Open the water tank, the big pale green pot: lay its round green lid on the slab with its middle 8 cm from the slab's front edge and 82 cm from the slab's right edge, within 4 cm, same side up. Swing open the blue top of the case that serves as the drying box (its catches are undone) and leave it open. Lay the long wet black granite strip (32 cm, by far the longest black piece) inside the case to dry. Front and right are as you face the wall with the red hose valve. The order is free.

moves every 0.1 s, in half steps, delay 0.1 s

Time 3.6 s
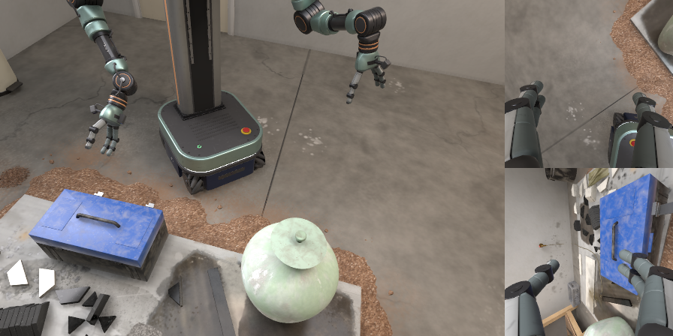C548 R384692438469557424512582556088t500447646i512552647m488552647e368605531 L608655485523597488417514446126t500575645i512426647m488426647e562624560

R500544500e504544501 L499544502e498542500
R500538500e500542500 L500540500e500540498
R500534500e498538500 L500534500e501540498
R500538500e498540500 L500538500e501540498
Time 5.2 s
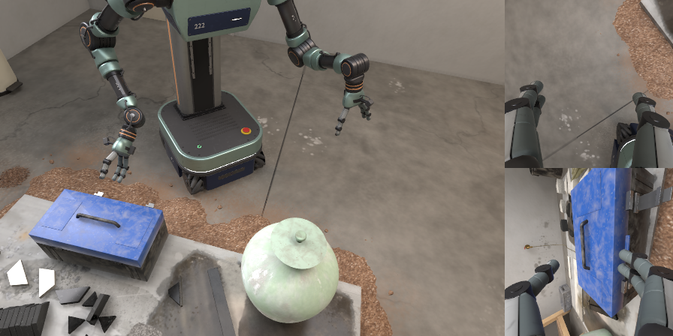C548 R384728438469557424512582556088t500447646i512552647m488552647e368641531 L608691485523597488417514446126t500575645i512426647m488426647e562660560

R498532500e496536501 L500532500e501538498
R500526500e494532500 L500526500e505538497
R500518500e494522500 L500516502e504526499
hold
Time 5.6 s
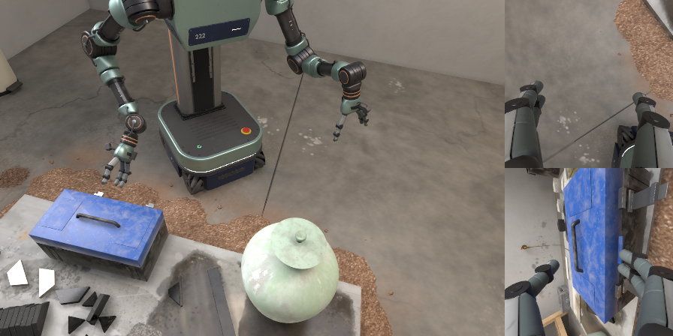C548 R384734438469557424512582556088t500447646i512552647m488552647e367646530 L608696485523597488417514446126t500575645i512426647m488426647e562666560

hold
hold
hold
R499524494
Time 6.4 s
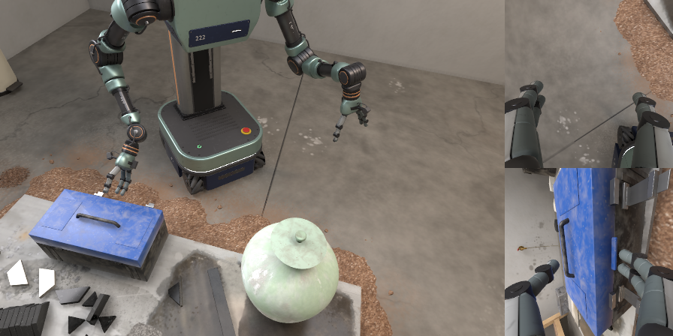C548 R383744435469556423513582555088t500447646i512552647m488552647e372653528 L608697486523597488417513446126t500575645i512426647m488426647e563667560

R491554465
R491534463
R492512467
R495492479
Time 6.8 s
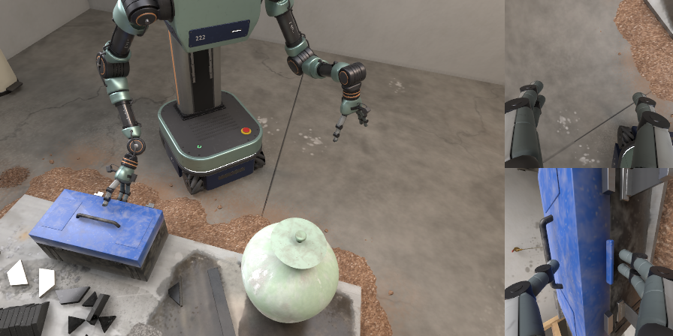C548 R382754426469556423513582555088t500447646i512552647m488552647e379662520 L608697486523597488417514446126t500575645i512426647m488426647e563667560

R498476490502500500500
R498456492506500499500
R497440486508502500500m500498500
R496438474511504501500i500496500m500497500
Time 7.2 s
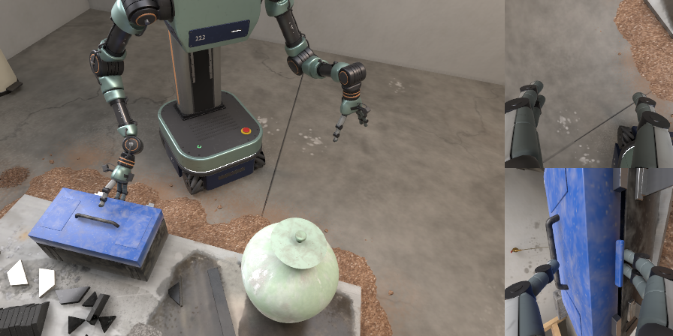C548 R381746424469560426513580559091t500447646i512555646m488555646e372657519 L608697486523597488417514446126t500575645i512426647m488426647e563667560

R496440466511504501500m500496501
R495448464509506504500i500495501
R495458470507506504500m500496501
R498474482i500494501m500496500
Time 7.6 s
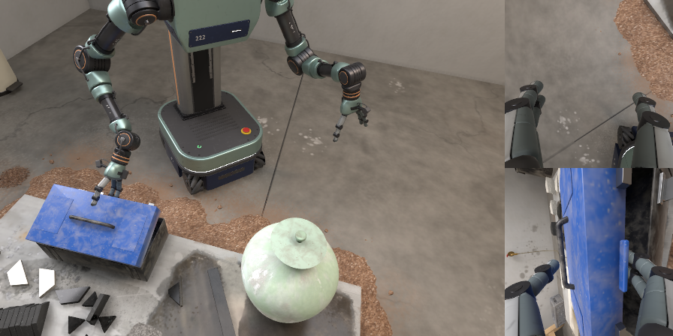C548 R380737418465564431514576563089t500447646i512554646m488553647e365652513 L608697485523597488417514446126t500575645i512426647m488426647e563667560

hold
R500498500500500500500i500495500
R500498500
Rm500499500
R499494496500502500500t500504500i500498500
R498476482507504502500t500512500i500499500m500500499
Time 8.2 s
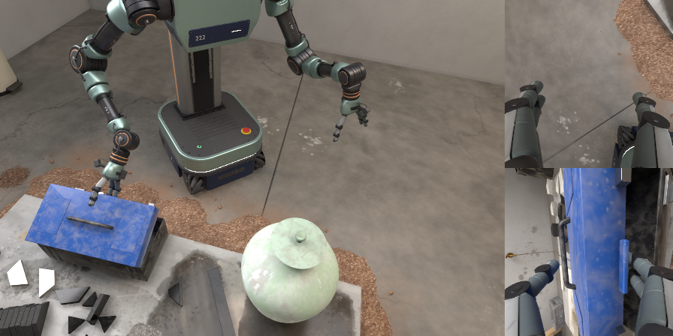C548 R380735417464565432514575564087t500447646i512552647m488550647e363651510 L608697485523597488417514446126t500575645i512426647m488426647e563667560

R493454465516508506500t500501500m500499500
R491444449522510507500t500501500i500495500m500496500
R491444440525512508500t500499500i500494501m500495501
R489448433525510508500t500503500i500493501m500495501
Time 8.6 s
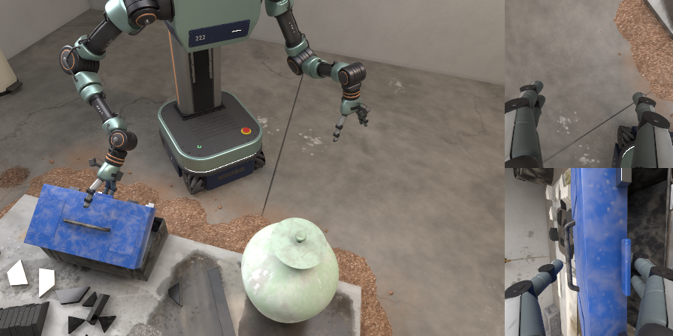C548 R378726409458571443516567572082t500452646i512552646m488549646e358646494 L608697485523597488417514446126t500575645i512426647m488426647e563667560

R486452429525510508500t500503500i500494500m500495500
R483462426525510508500t500503500i500495500
R484470421525508508500t500503500i500496500m500496500
R484480420524506504500t500503500i500496500m500496500
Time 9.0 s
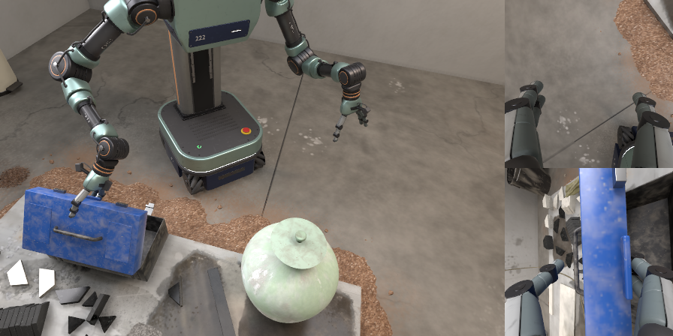C548 R375717393450577460518554582073t500455646i512546647m488545647e364648478 L608697485523597488417514446126t500575645i512426647m488426647e563667560

R482488420523506502500t500503500i500496500m500496500
R482496420523504500500t500505500i500494500m500495500
R484502420520502497500t500505500i500495500m500495500
R484508428516500498500t500505499i500495499m500495499
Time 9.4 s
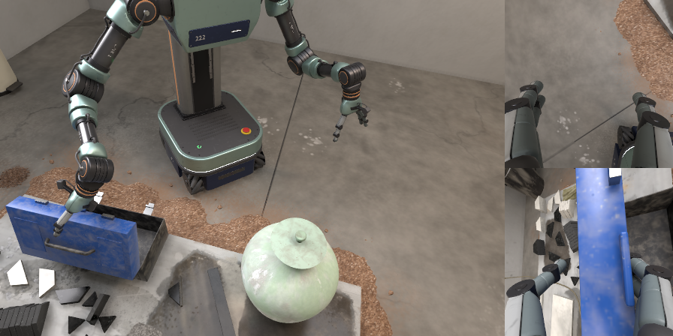C548 R371716376448583477520538590064t500460646i512541647m488540647e379653462 L608697485523597488417514446126t500575645i512426647m488426647e563667560

R484510436514498499500t500499500i500500499m500501500
R489512449512498497500t500498500i500501500
R490512459510500498500t500497500
R490510469506500500500
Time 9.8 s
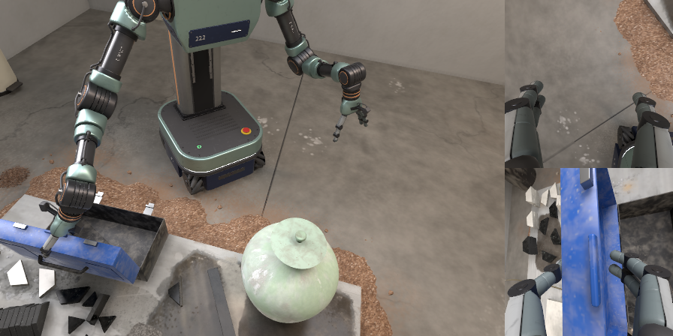C548 R368719363451586486521527594063t500459646i512539646m488539647e394649447 L608697485523597488417514446126t500575645i512426647m488426647e563667560

R495506481502500501500
R498500490500500500500
Rt500501500
hold
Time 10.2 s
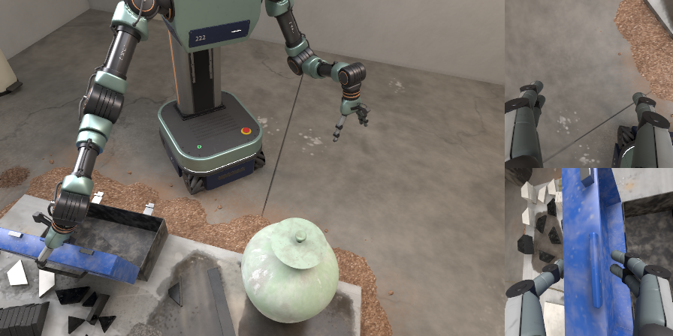C548 R368721359451587489521524595065t500458645i512540646m488539647e399646442 L608697485523597488417514446126t500575645i512426647m488426647e563667560

hold
R498470500i500501500m500501500
R498438500
R501412510
R509406520
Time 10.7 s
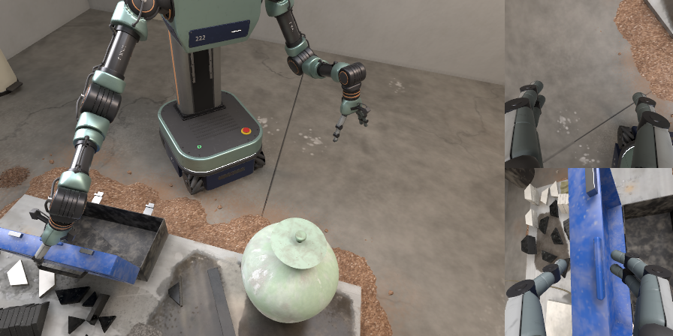C548 R367714359451586489521524595065t500458646i512540646m488540647e395647444 L608697485523597488417514446126t500575645i512426647m488426647e563667560

R537424517496506491500
R568452508493512479500
R591480500491516473500 L500500500
R600500495489520472500
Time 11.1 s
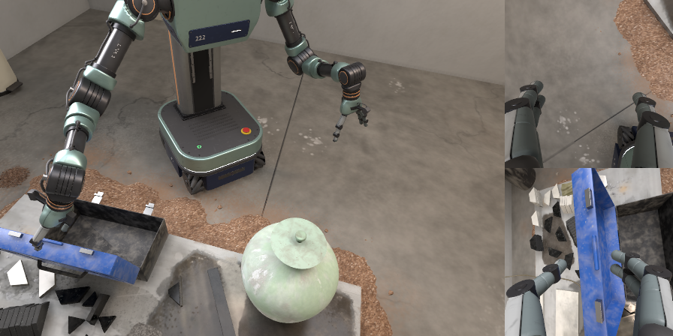C548 R375699362457589488527526593065t500458646i512540646m488540647e387646448 L608697486523597488417514446126t500575645i512426647m488426647e563667560

R606506494486522470500
R606508494487520472500
R605510490487522472500
R604510488485524475500
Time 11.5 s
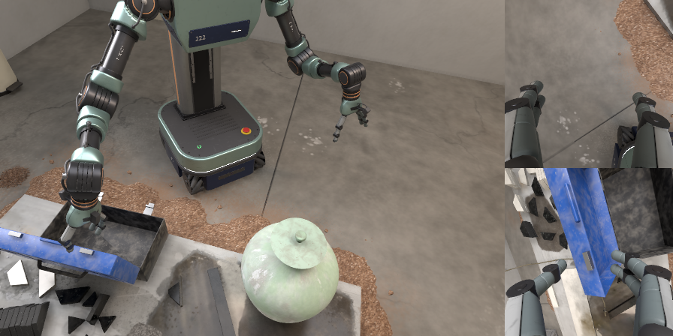C548 R401700360476596484548526584065t500458646i512540646m488540647e396650446 L608697485523597488417514446126t500575645i512426647m488426647e563667560

R602508489485524475500
R604508486485524475500
R601508485486524477500
R601510483486524477500
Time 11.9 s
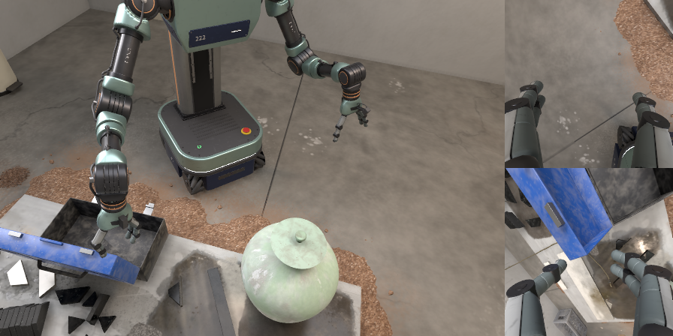C548 R425703357491597476567524570065t500458646i512540646m488540647e407654446 L608697485523597488417514446126t500575645i512426647m488426647e563667560

R601512483485524475500
R601514485485524473500
R603514482485522473500
R603516482484522471500
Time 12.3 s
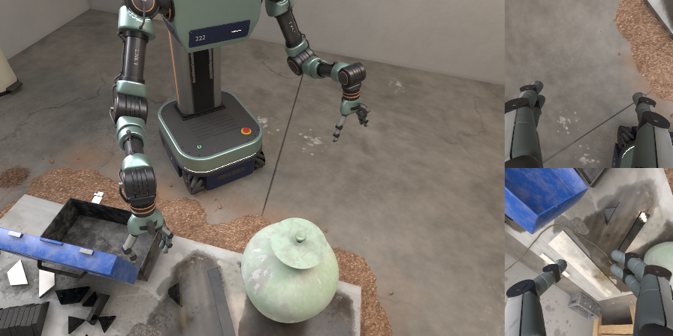C548 R447706353504594467583516554065t500458646i512540646m488540647e419656447 L608697485523597488417514446126t500575645i512426647m488426647e563667560

R603518484486520470500
R603518484486520470500
R595516484487518472500
R589516486487516474500
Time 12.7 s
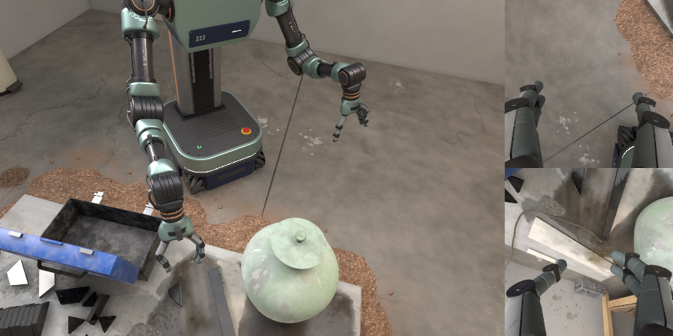C548 R470710349517588456592502539065t500458646i512540646m488540647e431657448 L608697485523597488417514446126t500575645i512426647m488426647e563667560

R571512488489514480500
R560510491492512484500
R534504496495506489500
hold
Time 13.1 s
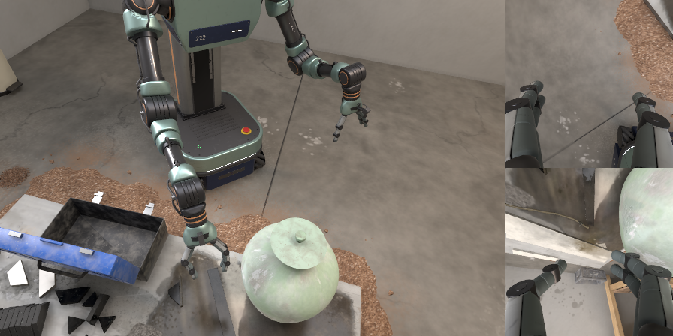C548 R486713346525582448595491530065t500458646i512540646m488540647e438655448 L608697485523597488417513446126t500575645i512426647m488426647e563667560

hold
hold
hold
hold
R500502502 L498502500
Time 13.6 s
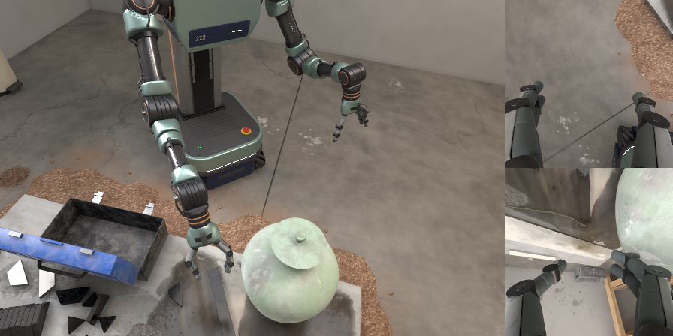C548 R486713346526581448595490530065t500458646i512540646m488540647e438655448 L608697485523597488417513446126t500575645i512426647m488426647e563667560

R500510502e502512500 L498510500e499514496
R500520500e501524498 L500520500e501524496
R498528500e500532498 L500528500e501534498
R498534500e501536498 L500534502e500538498
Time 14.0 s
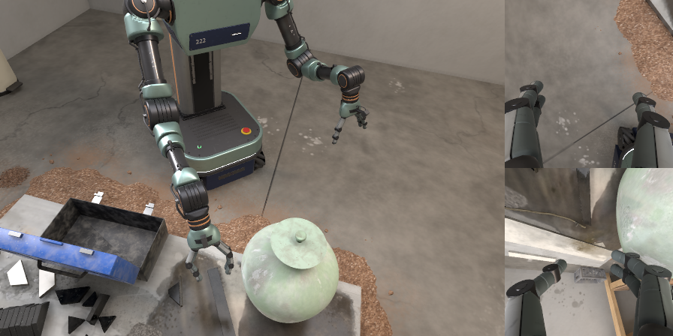C548 R486717346526581448595490530065t500458646i512540646m488540647e438660448 L608701485523597488417513446126t500575645i512426647m488426647e563671560

R498542500e501540498 L499542502e498542499
R500550500e503538497 L500550500e496544499
R500546500e503538497 L500548500e495542497
R500538502e502538500 L499540502e500540498
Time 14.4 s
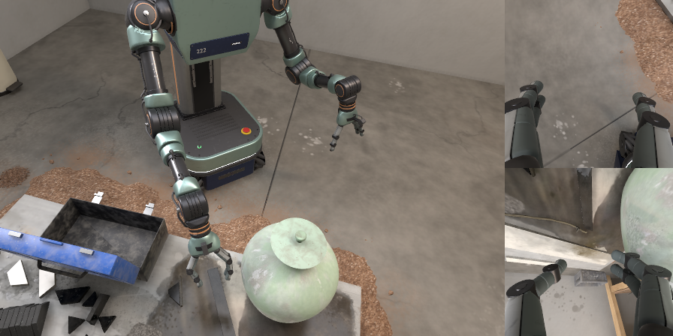C548 R486728346526581448595490530065t500458646i512540646m488540647e438668448 L608712485523597488417513446126t500575645i512426647m488426647e562681560

R500536502e502540500 L499538502e500540498
R500538500e502538500 L500538500e499540496
R498540500e501538498 L500540500e499542496
R498536500e500540500 L500536500e501540496
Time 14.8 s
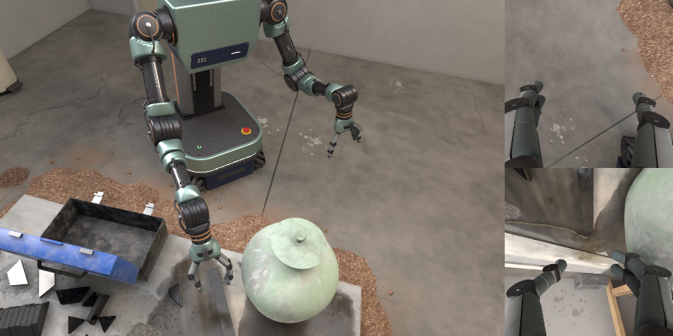C548 R486737346526581448595490530065t500458646i512540646m488540647e438677448 L608721485523597488417514446126t500575645i512426647m488426647e562690560

R499538502e500540500 L498538500e500542498
R500538500e502538500 L498538500e500540498
R500536500e501538498 L500536502e501540498
R500538500e502540500 L500538502e501542498
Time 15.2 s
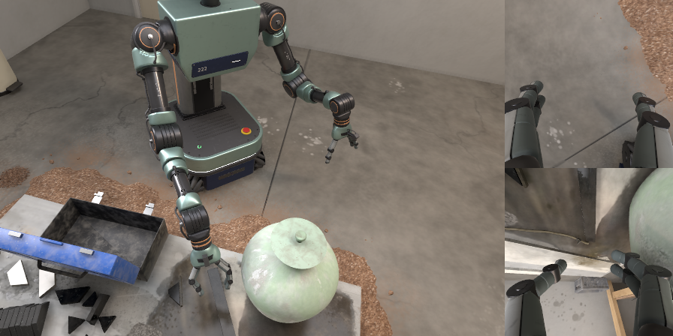C548 R486745346526581448595490530065t500458646i512540646m488540647e438684448 L608729485523597488417513446126t500575645i512426647m488426647e562696560

R500540502e502542500 L500540500e500542498
R500540502e500542500 L498540500e499542496
R500538500e500540500 L500540500e500542498
R498540500e501540498 L500540500e500542498
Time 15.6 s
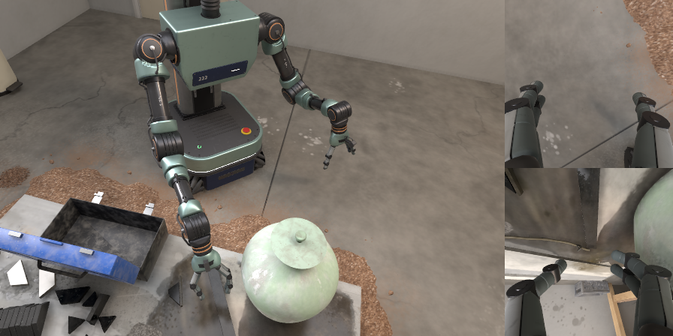C548 R486754346526581448595490531065t500458646i512540646m488540647e438693448 L608738485523597488417513446126t500575645i512426647m488426647e562706560

R498542500e500540498 L500542500e500542498
R498536500e500540500 L498536500e500540498
R500532500e500538500 L499534502e501538498
R500538500e502538500 L500538502e500540498
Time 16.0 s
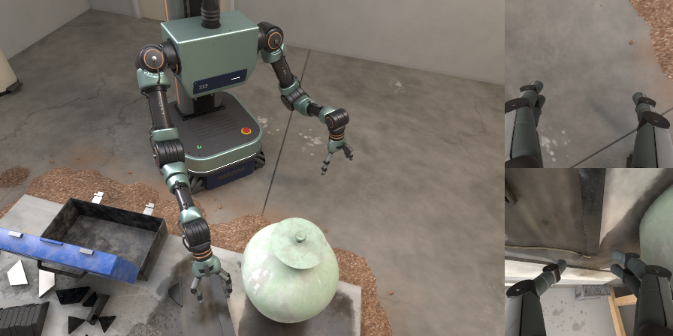C548 R486764346526581448595490530065t500458646i512540646m488540647e438704448 L608748485523597488417513446126t500575645i512426647m488426647e562717560

R500542502e502540500 L500540500e500542498
R500536500e502540500 L500536500e499540496
R500536500e500540500 L500538500e500542498
R500538500e502540500 L500540500e500542498
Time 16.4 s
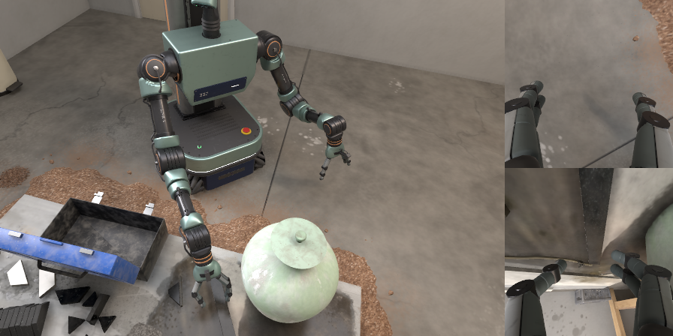C548 R486772346525581448595490530065t500458646i512540646m488540647e438711448 L608756485523597488417514446126t500575645i512426647m488426647e562723560

R500538500e500542500 L500538500e501542498
R500530500e498544500 L500530500e503540497
R498520500e498534500 L500520502e503532497
R498512500e500518500 L499510502e501518498
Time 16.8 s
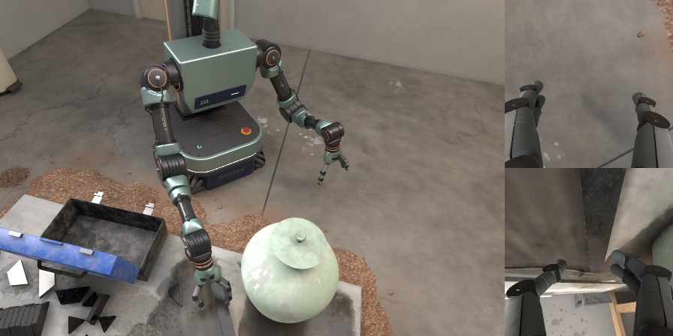C548 R486780346525581448595490530065t500458646i512540646m488540647e438722448 L608764486523597489417514446126t500575645i512426647m488426647e563734560

L500502500
R500500502
L500500500
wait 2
R517506502t500505500i500495500m500495500
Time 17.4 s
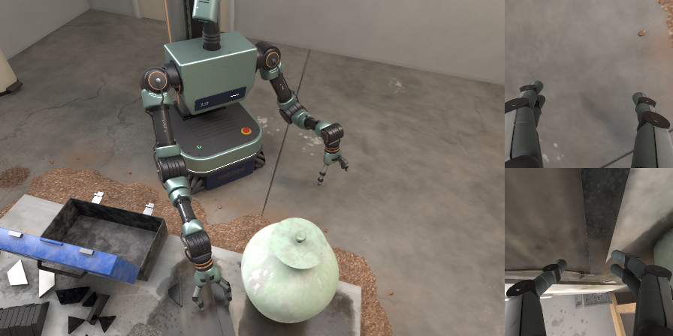C548 R486780346525581448595490530065t500458646i512540646m488540647e438723448 L608764485523597488417513446126t500575645i512426647m488426647e563735560

R532516504
R530526503t500505500i500495500m500495500
R517534502500498500500t500505500i500495500m500495500
R509530502t500505500i500495500m500495500
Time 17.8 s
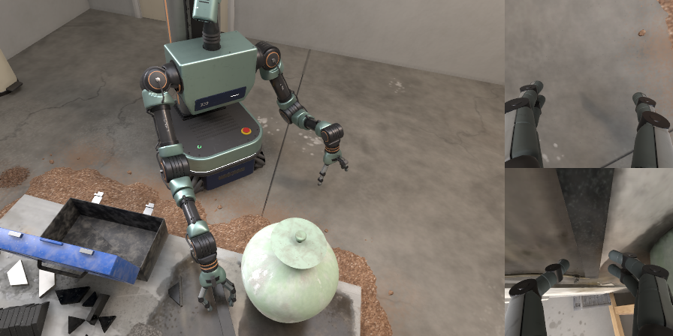C548 R491785347526582448595490531055t500463646i512536646m488535647e443720447 L608765485523597488417513446126t500575645i512426647m488426647e563735560

R502522501t500505500i500495500m500495500
Rt500505500i500495500m500495500
Rt500505500i500495500m500495500
Rt500505500i500495500m500495500
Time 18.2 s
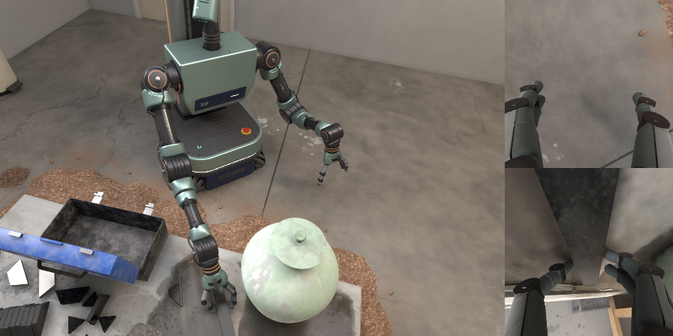C548 R492789347526581448594490531045t500469646i512531647m488530647e444719446 L608765485523597488417513446126t500575645i512426647m488426647e563735560

Rt500505500i500495500m500495500
Rt500501500i500495500m500495500
R500502502t500500499i500495500m500495500
Ri500495500m500495500
